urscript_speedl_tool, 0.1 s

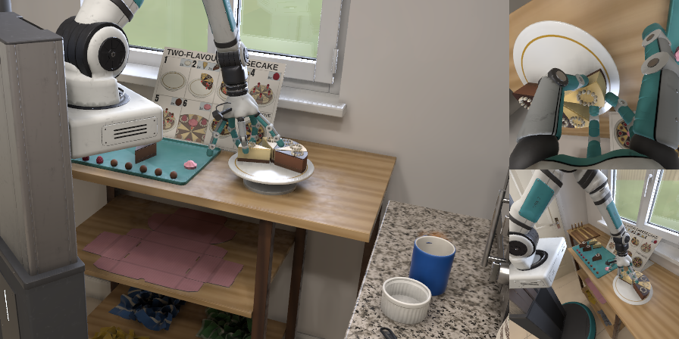R 13 627 1569, 19 98 -6, -1 6 100, 39, tips 0 -28 146, 98 -32 140, 16 22 146, -16 23 146, -97 -32 141. Base. Camera 727, 2 41 91, 100 -6 0

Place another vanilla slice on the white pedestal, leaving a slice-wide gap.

speedl(in_tool([0.000, 0.000, 0.000, 0.00, 0.00, 0.00]), a=5)
rq_move(193)
set_thumb([0.000, -0.020, 0.000])
set_index([0.000, 0.000, 0.000])
set_middle([0.017, 0.006, 0.008])
set_ring([-0.010, 0.010, 0.010])
set_little([0.000, 0.000, 0.000])
set_base([0.000, 0.000, 0.00])
